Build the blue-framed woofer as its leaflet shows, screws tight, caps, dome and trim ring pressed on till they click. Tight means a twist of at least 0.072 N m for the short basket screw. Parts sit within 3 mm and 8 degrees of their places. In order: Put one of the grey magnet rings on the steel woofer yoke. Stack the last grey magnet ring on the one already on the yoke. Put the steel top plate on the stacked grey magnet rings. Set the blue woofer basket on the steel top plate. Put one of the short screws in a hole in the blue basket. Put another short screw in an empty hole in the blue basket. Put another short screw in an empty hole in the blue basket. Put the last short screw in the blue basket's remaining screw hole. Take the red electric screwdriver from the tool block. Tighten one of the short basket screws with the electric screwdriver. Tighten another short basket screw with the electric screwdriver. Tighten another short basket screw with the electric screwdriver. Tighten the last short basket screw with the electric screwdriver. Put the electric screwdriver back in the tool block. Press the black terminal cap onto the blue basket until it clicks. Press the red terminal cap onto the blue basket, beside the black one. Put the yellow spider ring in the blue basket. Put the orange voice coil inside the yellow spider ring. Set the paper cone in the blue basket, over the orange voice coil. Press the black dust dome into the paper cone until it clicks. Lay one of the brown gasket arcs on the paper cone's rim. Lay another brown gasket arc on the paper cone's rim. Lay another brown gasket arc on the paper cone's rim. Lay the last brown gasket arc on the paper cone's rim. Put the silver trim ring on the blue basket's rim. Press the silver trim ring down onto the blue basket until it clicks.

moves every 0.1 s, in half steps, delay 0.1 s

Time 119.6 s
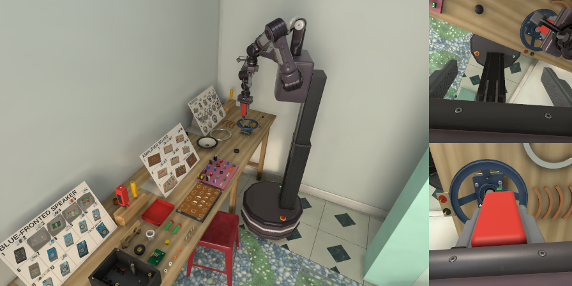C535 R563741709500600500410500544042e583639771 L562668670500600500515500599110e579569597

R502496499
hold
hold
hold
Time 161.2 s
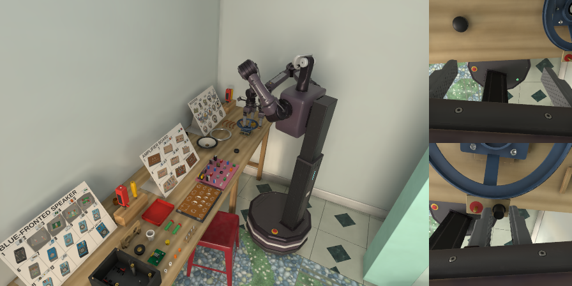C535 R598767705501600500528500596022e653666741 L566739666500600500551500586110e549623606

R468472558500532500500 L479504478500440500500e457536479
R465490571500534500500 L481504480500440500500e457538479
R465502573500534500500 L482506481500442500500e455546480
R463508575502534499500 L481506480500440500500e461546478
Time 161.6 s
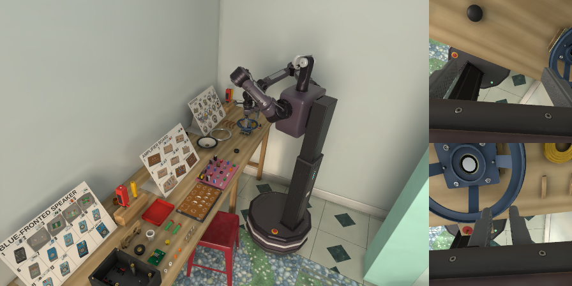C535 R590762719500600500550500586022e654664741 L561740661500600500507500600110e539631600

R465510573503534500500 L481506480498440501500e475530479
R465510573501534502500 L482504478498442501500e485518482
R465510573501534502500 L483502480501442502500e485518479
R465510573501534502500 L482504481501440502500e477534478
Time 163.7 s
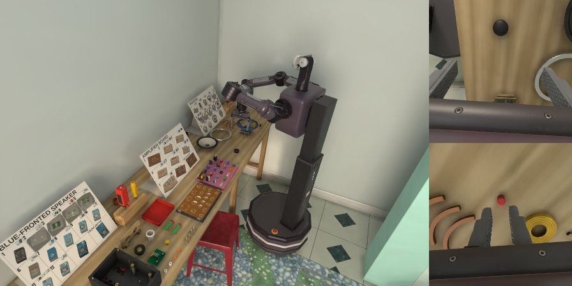C535 R568778763500600500595500531022e631681733 L550743651500600500413500548110e528647586

hold
R505532496498500501508
R506564495
R506564495
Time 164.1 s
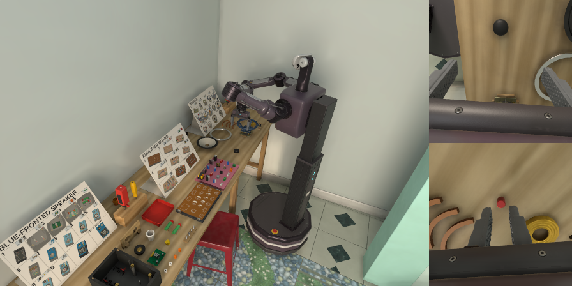C535 R568783763500600499595500531022e631683732 L550743651500600500413500548110e528647586

R503544497
R503522497
R503506497
R503498497
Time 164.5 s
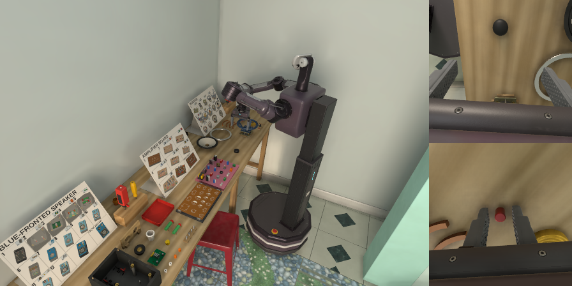C535 R568792763500600500595500531030e629690730 L550743651500600500413500549110e528647586

hold
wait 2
R503498497500500500470
hold
hold
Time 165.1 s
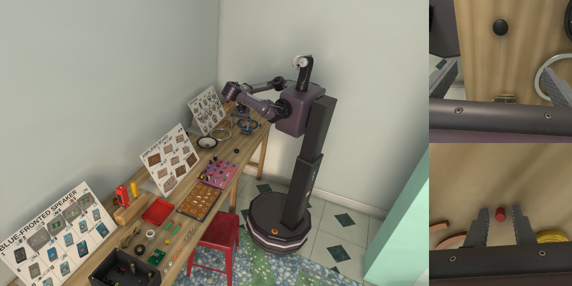C535 R568791763500600500595500531030e629690730 L550743651500600500413500548110e528647586

hold
hold
hold
R504494499
R504486499
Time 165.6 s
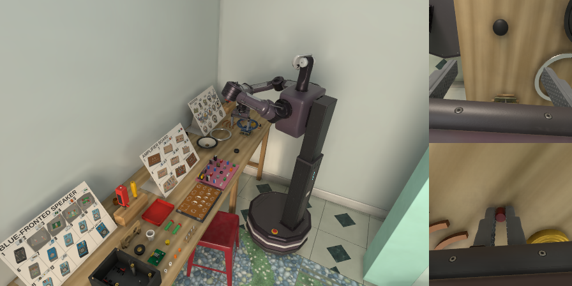C535 R568792763500600500595500531013e628690730 L550743651500600500413500549110e528647586

R505466496500494500500
R507436489500482500500
R512418477500472500500
R520414458500468500500e536432522
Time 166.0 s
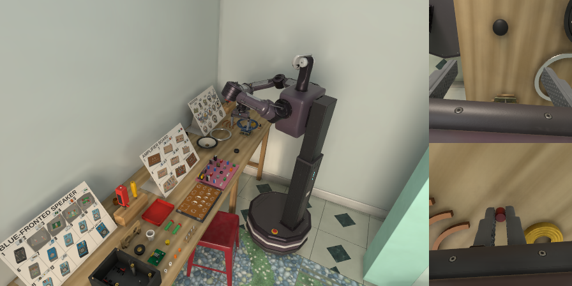C535 R568784762500600500593500537013e631685733 L550743652500600500413500549110e528647586

R527426439500466500500e542436520
R533442421499466498500
R537458410499466498500
R537468407500466500500
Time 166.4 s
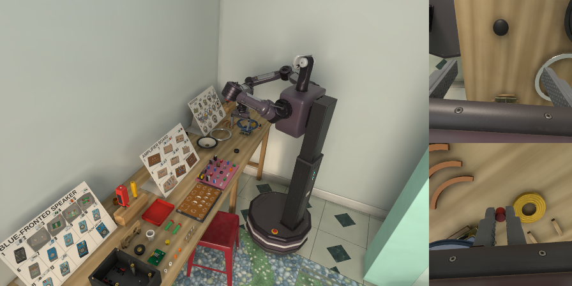C535 R573768750500600500580500559013e642671738 L551743651500600500413500549110e528647586

R540478404499466498500
R539480403499466498500
R539480403499466498500
R539478403500466500500e505480496
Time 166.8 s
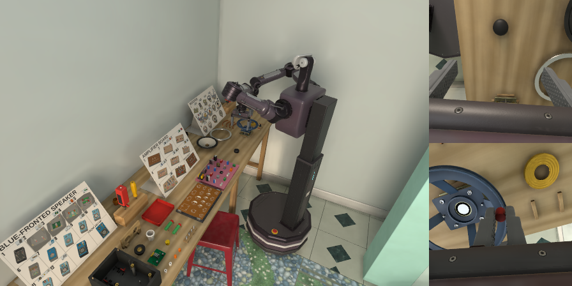C535 R582762729500600500562500578013e650666740 L550743651500600500413500548110e528647586

R539482403500466500500e502480496
R538486401497466500500e492486494
R535504411497468500500
R528530430500472500500
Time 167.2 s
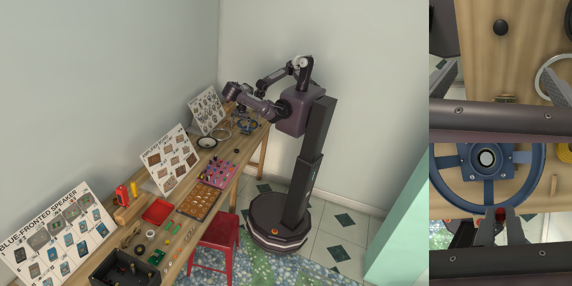C535 R590758708500600500539500592013e650661739 L550743651500600500413500549110e528647586

R518536456500482500500
R509518482499492498500
hold
hold
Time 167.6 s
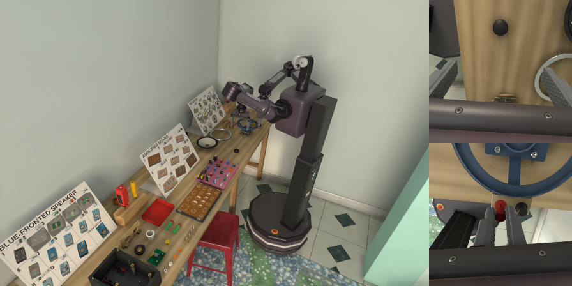C535 R594764697500600500526500597013e646664739 L550743651500600500413500548110e528647586

hold
R503508497
R506516498
R504516499
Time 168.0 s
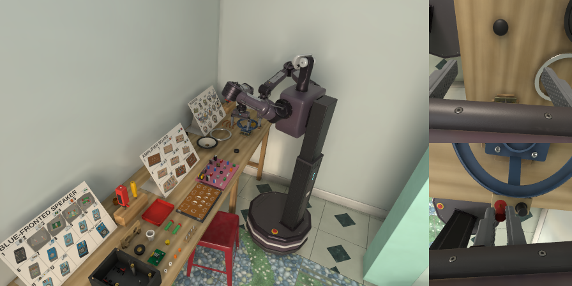C535 R594765697500600500526500597013e646664739 L550743651500600500413500549110e528647586

R503514500
R503514500
R502514499
R502514499
